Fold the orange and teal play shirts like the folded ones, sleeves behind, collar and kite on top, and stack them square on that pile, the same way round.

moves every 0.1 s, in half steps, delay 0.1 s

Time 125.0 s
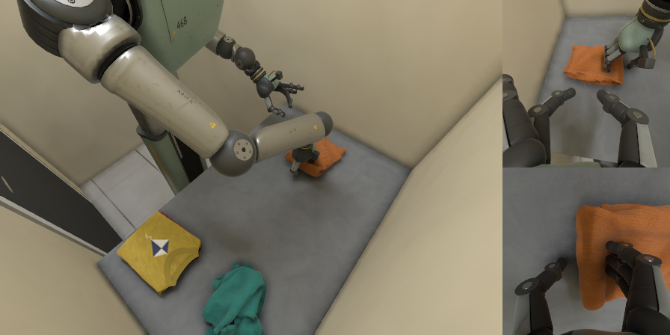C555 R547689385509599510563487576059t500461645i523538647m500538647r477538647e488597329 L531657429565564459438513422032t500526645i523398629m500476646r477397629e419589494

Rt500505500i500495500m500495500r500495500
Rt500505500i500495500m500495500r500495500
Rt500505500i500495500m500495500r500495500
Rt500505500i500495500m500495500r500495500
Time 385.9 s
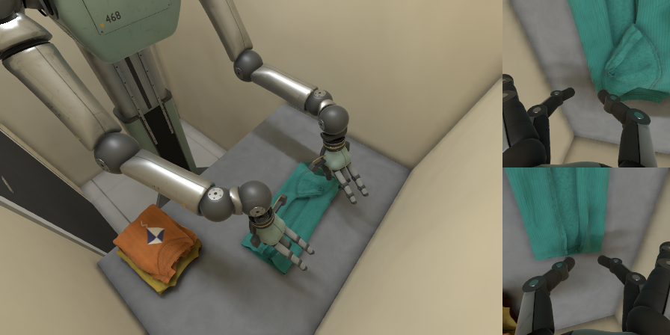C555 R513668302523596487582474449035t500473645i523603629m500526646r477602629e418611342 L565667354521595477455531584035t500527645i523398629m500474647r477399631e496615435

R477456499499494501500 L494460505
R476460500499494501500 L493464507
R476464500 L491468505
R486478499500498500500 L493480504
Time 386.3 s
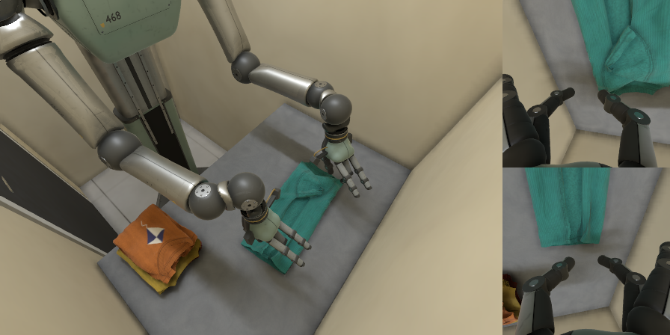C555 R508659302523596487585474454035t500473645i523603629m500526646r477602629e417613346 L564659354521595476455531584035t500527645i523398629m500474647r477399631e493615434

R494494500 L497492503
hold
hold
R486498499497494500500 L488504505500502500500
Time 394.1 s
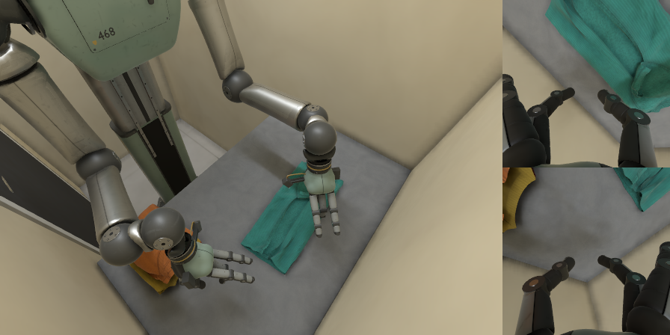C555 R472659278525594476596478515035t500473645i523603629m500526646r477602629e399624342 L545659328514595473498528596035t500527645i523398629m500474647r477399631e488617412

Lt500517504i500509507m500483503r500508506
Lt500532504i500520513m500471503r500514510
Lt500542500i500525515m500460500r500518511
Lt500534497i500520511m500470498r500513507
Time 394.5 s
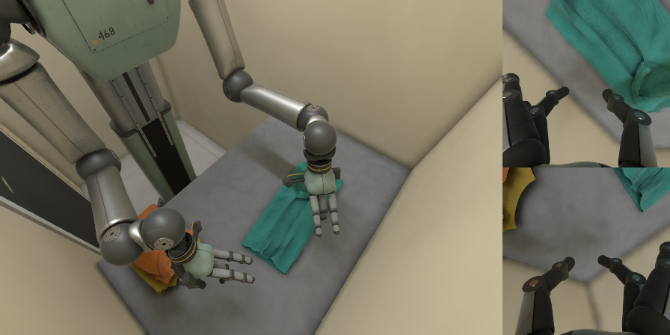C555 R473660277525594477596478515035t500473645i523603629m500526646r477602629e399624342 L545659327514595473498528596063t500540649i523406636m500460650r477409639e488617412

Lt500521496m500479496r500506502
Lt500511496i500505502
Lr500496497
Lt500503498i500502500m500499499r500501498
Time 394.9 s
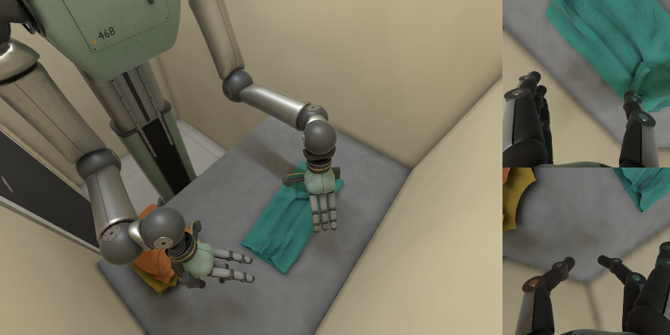C555 R473659278525594477596478515035t500473645i523603629m500526646r477602629e399624342 L545659328514595473498528596126t500572646i523425647m500428647r477426648e488617412

L492498500501504499500t500498499i500504500m500503500r500504498
L479498495501508499500t500494500i500507500m500507500r500508498
L468500491501510499500t500491500i500509500m500510500r500508498
L464500489503512497500t500490500i500510500m500511500r500509499
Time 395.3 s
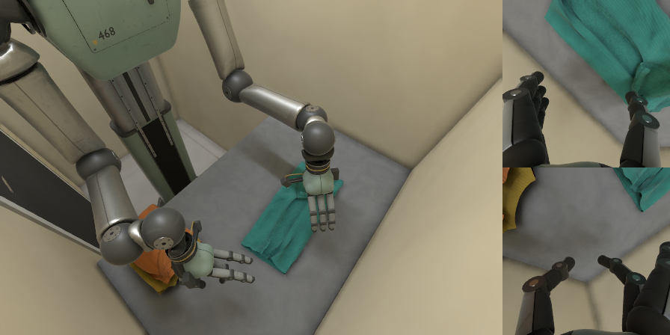C555 R473659277525594476596478515035t500473645i523603629m500526646r477602629e399624342 L544659327514595473501527596123t500571645i523430647m500430647r477432648e487617412

L464502489504514496500t500491500i500511500m500510500r500510500
L462504488503514497500t500492500i500511500m500510500r500510500
L462506488503514497500t500494500i500511500m500511500r500511500
L461506486504516496500t500494500i500511500m500510500r500511500
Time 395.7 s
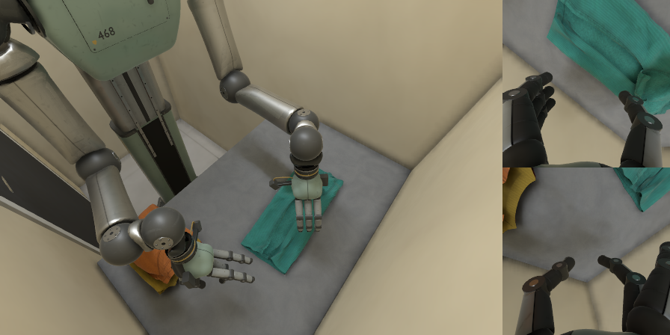C555 R473659277525594477596478515035t500473645i523603629m500526646r477602629e399624342 L536660324513596474511525596100t500561646i523443647m500443647r477443647e485618412

L460508485504516496500t500493500i500511500m500511500r500511500
L460510482502518496500t500492499i500511500m500511500r500512500
L463510480502518496500t500491499i500511500m500511500r500511500
L466510480504518496500t500491500i500505500m500504500r500505500
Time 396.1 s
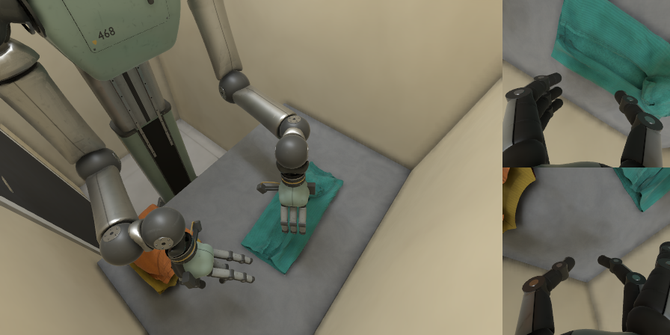C555 R473659277525594477596478515035t500473645i523603629m500526646r477602629e399624342 L527662320513596475523522595080t500554646i523456647m500456647r477456647e485618412

L467512478504518496500t500491500i500505500m500505500r500504500
L467512476503518497500t500490500
L472514474504516499500t500500499i500501500m500501500r500501500
R499498501 L473516473508514500500t500497499i500503499m500504499r500504499
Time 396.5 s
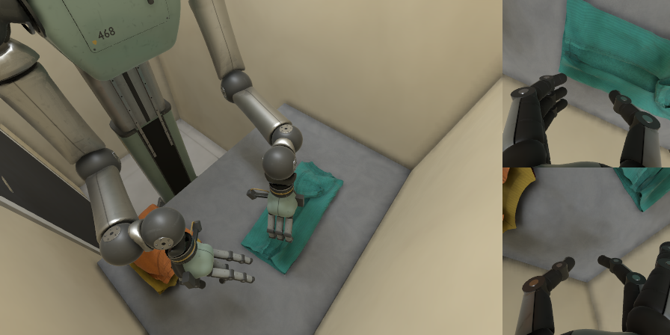C555 R473659277525594477596478515035t500473645i523603629m500526646r477602629e399624342 L520665315513596476537518591064t500544645i523463647m500463647r477463647e487617410

L475516474508514503500t500499500i500501500m500501500r500501500
L475520474508516503500t500495500
L477522477507514502500t500499500
L480522478507514502500t500494500i500503500m500503500r500503500
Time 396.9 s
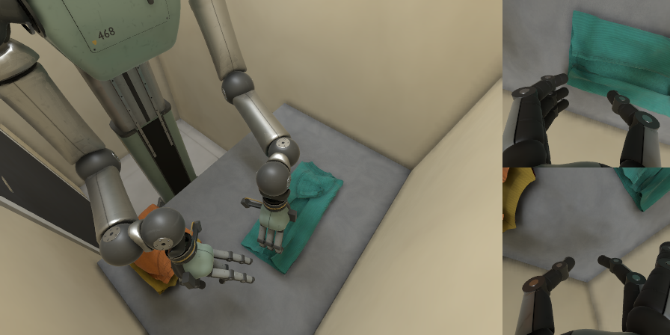C555 R472660277525594477596478515035t500473645i523603629m500526646r477602629e399624342 L515670309509598481547513588060t500542645i523464647m500464647r477464647e489613403

L480522480507512502500t500498500i500499500m500500499r500500499
L481522482507512502500t500498500m500499500r500499500
L485520484505510503500t500499500i500499500
L487518485504508502500m500499500
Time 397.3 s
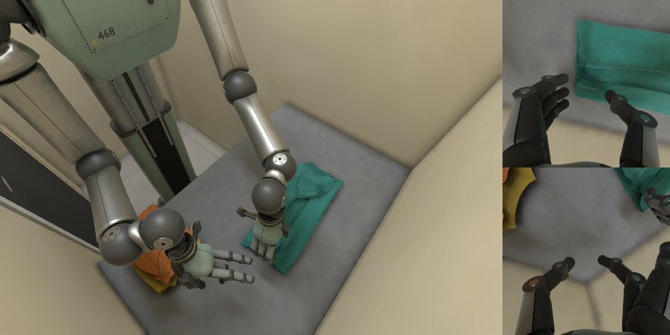C555 R472660277525594477596478515035t500473645i523603629m500526646r477602629e399624342 L510675304506599486555508583056t500539645i523465647m500465647r477465646e490608397

L491514492503506500500
hold
hold
hold
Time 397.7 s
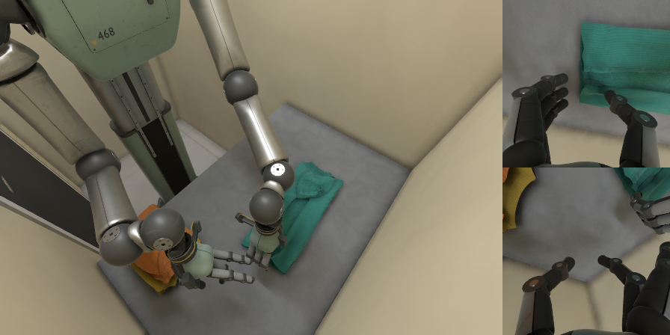C555 R472660277525594477596478515035t500473645i523603629m500526646r477602629e399624342 L508678302505599488558507581056t500538645i523464647m500464647r477464647e491605393

hold
L499498501
L499500501t500498500i500502500m500502500r500502500
L498504504503502500500m500501500r500501500
L500512506504502502500t500499500i500501500
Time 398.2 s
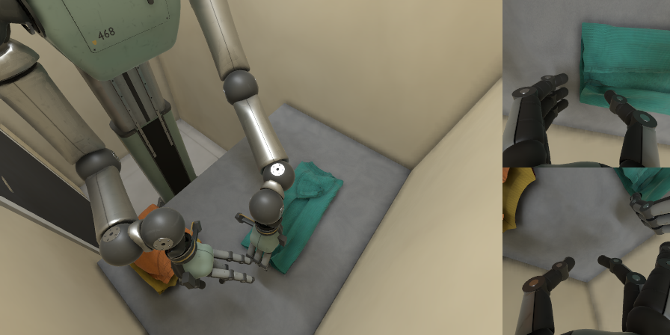C555 R472660277525594477596478515035t500473645i523603629m500526646r477602629e399624342 L508679302505599488558507581055t500538645i523465647m500465647r477464647e491605393

L500516506505500503500t500499500i500501500
L500520506507500502500t500494499i500503499m500503499r500503499
L501520507506500500500t500498500i500501500m500502500r500502500
L501520507506500500500t500495500i500503500m500503500r500503500
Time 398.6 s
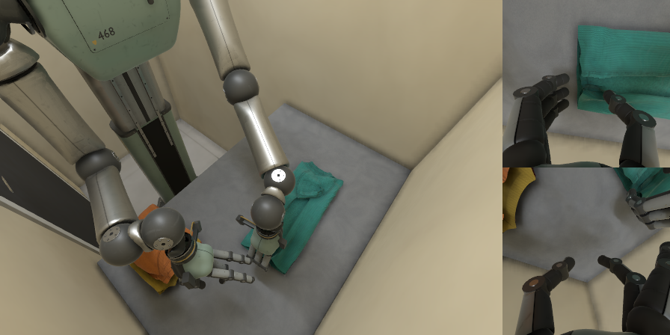C555 R472660277525594477596478515035t500473645i523603629m500526646r477602629e399624342 L508683303503600493559504581051t500535645i523467646m500466646r477466646e491603390

L501520507507500502500t500501500i500499500m500500501r500500501
L500518506507500502500
L500516506t500502500i500499500m500499500
L501512507503500500500
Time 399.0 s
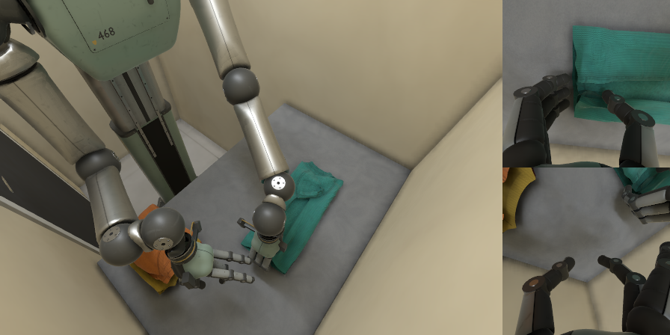C555 R472660277525594477596478515035t500473645i523603629m500526646r477602629e399624342 L509687303502600498559500581050t500534645i523467646m500467647r477466647e492599386

L500504506
hold
hold
hold
hold
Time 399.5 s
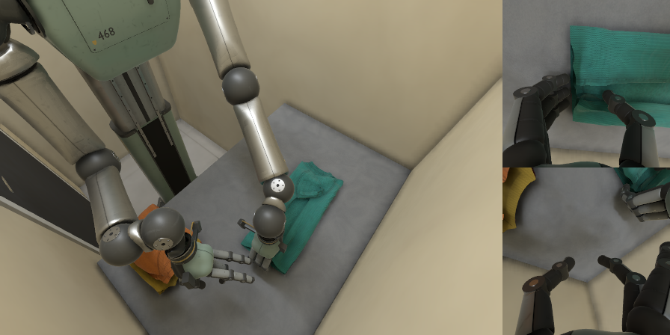C555 R472660277525594477596478515035t500473645i523603629m500526646r477602629e399624342 L509689304502600499559500581051t500535645i523467646m500467647r477466647e491598385

hold
L501498504
L501496504
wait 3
L500500503
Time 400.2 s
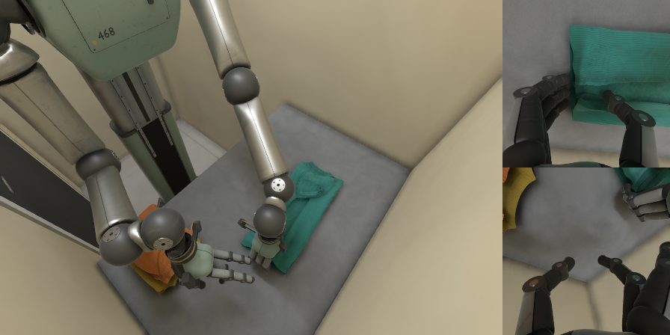C555 R472660277525594477596478515035t500473645i523603629m500526646r477602629e399624342 L509689304502600499559500581051t500535645i523467646m500467647r477466647e492598385

L500504503
L498506504
L498504504
L498506504
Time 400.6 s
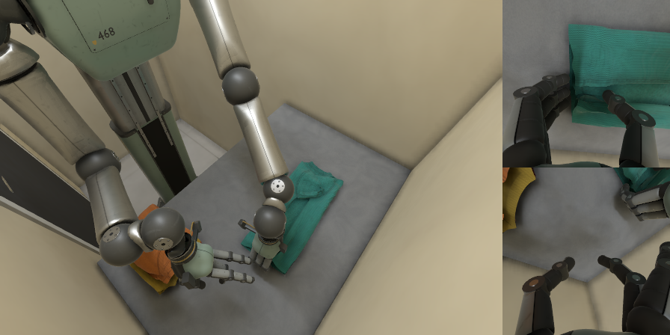C555 R472660277525594477596478515035t500473645i523603629m500526646r477602629e399624342 L509690304502600499559500581051t500535645i523467646m500467647r477466647e491597384

L500506503
L500504503
L500504503
L501506504
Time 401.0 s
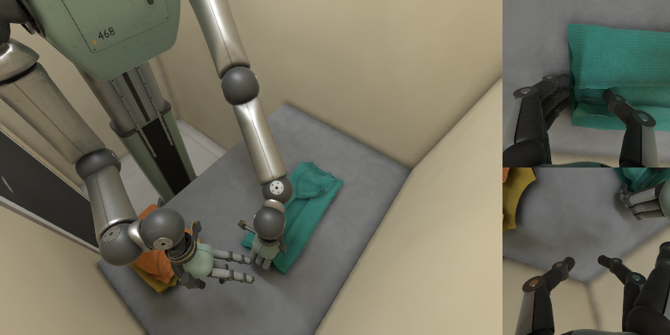C555 R472659277525594477596478515035t500473645i523603629m500526646r477602629e399624342 L509691304502600499559500581051t500535645i523467646m500467647r477466647e491596383

hold
hold
Lm500501500r500502500
Lt500496500i500503500m500504500r500505499
L500504506t500495500i500504500m500505500r500506499
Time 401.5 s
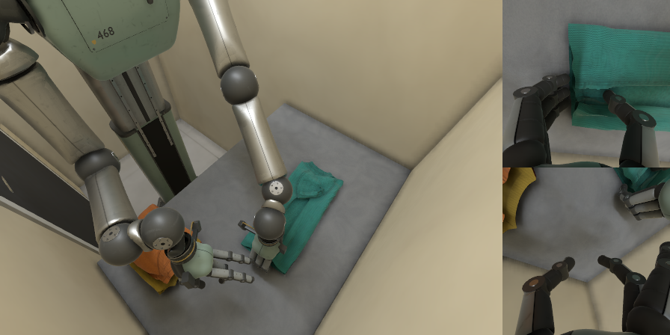C555 R472659277525594477596478515035t500473645i523603629m500526646r477602629e399624341 L509691304502600499559500581051t500536645i523467646m500467647r477466647e491596382

Lm500505500r500506499
Li500504500m500505500r500505500
Lt500495500i500504500m500505500r500504500
L500506506i500504500m500505500r500504500
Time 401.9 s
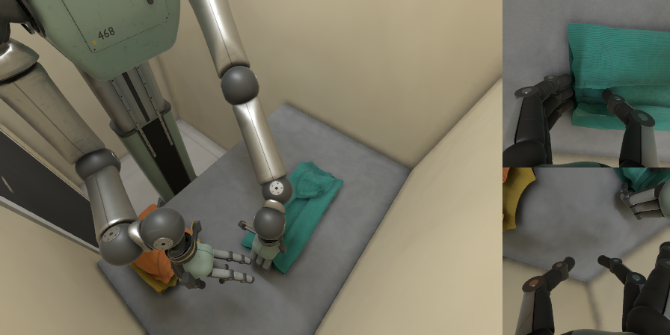C555 R472659277525594477596478515035t500473645i523603629m500526646r477602629e399624341 L509691304502600499559499581044t500534645i523469646m500472647r477473646e491596383

Lt500495500i500504500m500505500r500504500
Lt500501500i500504500m500505500r500504500
L498504504t500501500i500504500m500505500r500504500
Li500504500m500505500r500504500
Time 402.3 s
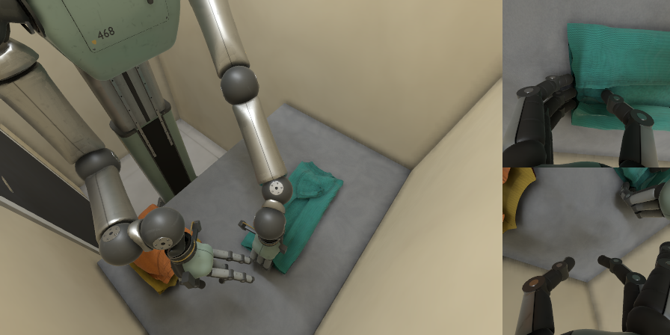C555 R472659277525594477596478515035t500473645i523603629m500526646r477602629e399624341 L509691304502600499559499581038t500533645i523472646m500477647r477477646e491596382

Li500504500m500505500r500504500
Li500504500m500505500r500504500
Li500504500m500505500r500504500
L500506506i500504500m500505500r500504500
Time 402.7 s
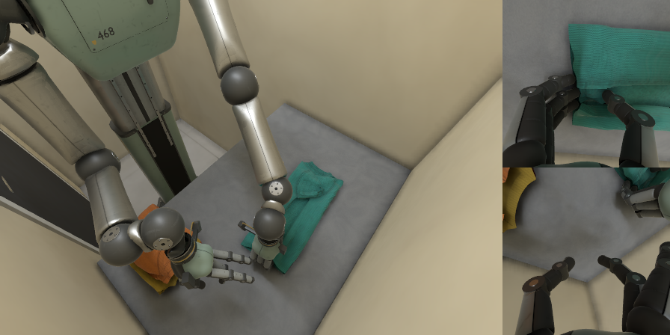C555 R472659277525594477596478515035t500473645i523603629m500526646r477602629e399624341 L509691304502600499559499581034t500534645i523475646m500483647r477482646e491596382

Li500504500m500505500r500504500
Lm500505500r500504500
Li500504501m500505500r500504500
Lm500505500r500504500
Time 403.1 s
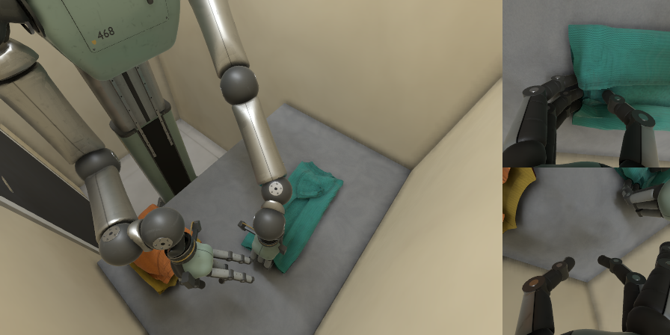C555 R472659277525594477596478515035t500473645i523603629m500526646r477602629e399624341 L509691303503600499559499581029t500534645i523479646m500488647r477486646e491595382

Li500504500m500506499r500504500
L500506508i500505500m500506500r500504500
L500504508t500499500m500505500r500505500
Li500505500m500505500r500505500
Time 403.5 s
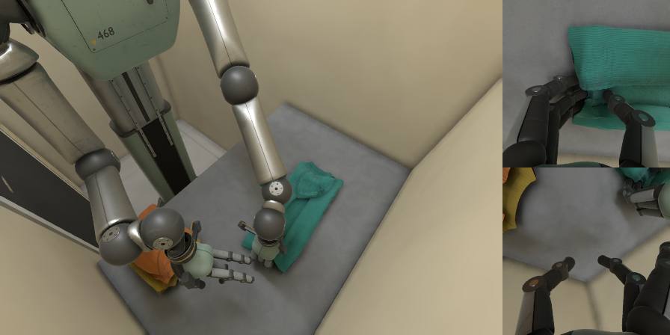C555 R472660277525594477596478515035t500473645i523603629m500526646r477602629e399624341 L509691303502600499559500581023t500535645i523481646m500494647r477490646e491595382

L501506507i500505500m500505500r500505500
Lr500505500
Li500504500r500505500
Li500504500r500504500
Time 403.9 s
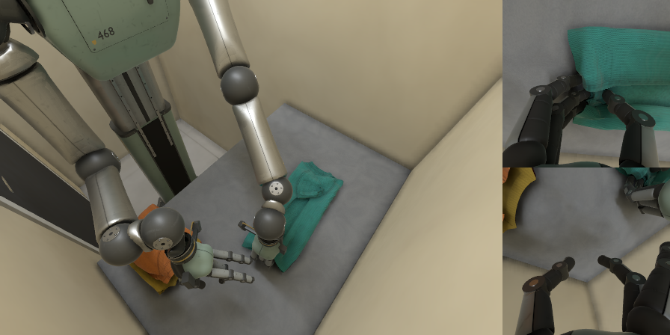C555 R472659277525594477596478515035t500473645i523603629m500526646r477602629e399624342 L509691304502600499559499581017t500534645i523486646m500499647r477496647e491595382

Li500504500
Li500504501
Li500504501
Li500505500
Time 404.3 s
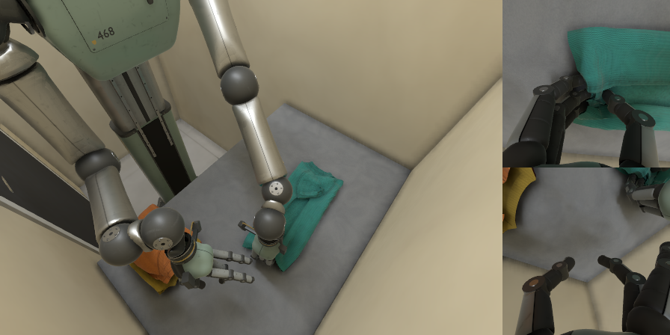C555 R472659277525594477596478515035t500473645i523603629m500526646r477602629e399624342 L509691303502600499559499581016t500534645i523490647m500500647r477499647e491595382

L500506508i500506500
hold
Li500505500
Li500505500
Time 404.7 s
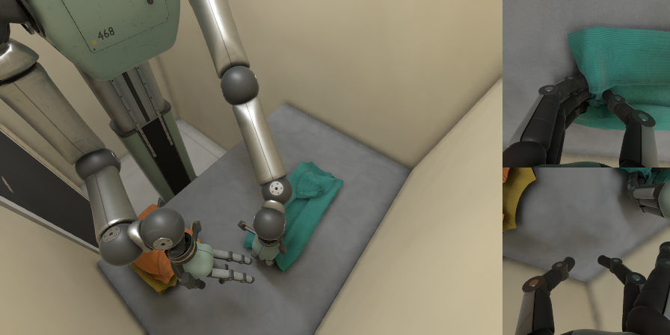C555 R472660277525594477596478515035t500473645i523603629m500526646r477602629e399624341 L509691303502600499559500581016t500534645i523495647m500500647r477500647e491596382

Lt500496500i500501499m500502499r500502499
Lt500490498i500503498m500505497r500505497
Lt500484497i500505497m500507496r500508496
Lt500485497
